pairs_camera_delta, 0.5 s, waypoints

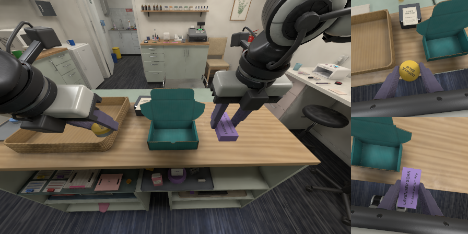R 143 20 351, 1 56 83, 100 -1 0, 47. L -202 24 327, 1 32 95, 100 1 -1, 52. Base. Head 0 41. Camera 446, 0 -75 -66

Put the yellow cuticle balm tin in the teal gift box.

R: position x=-116 y=-9 z=+115 rotation rx=+0.5 ry=-1.0 rz=-0.1 grip=-6 | L: position x=-15 y=-5 z=+64 rotation rx=+0.1 ry=+0.1 rz=-0.1 grip=-8 | base forward=+0 left=+0 turn_left=+0.0 | head pan=+0.1 tilt=+0.0
